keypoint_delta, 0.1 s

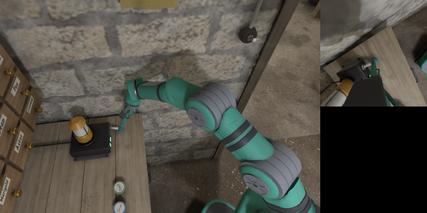R -212 926 555, -37 93 -5, 91 35 -23, 40. Camera 929, -1 80 60, 100 1 0

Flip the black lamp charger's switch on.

R497495500500499500500499500
